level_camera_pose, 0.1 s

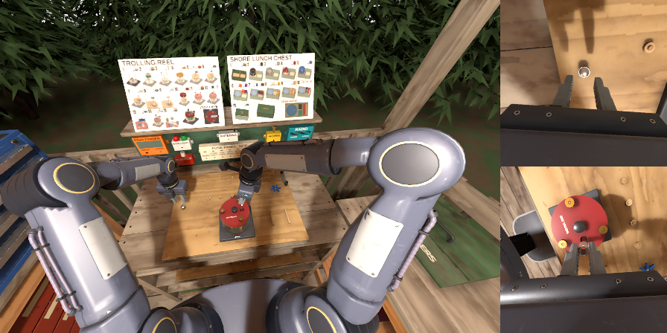R -30 524 360, -21 98 3, 13 0 99, 15. L -323 648 436, 0 100 0, 100 0 -3, 32. Base. Camera 723, 0 70 71, 100 0 0
R493631340479598503513500599015 L419662359500600500600500497032 B500500500

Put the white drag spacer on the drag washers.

R493631340479598503512500599000
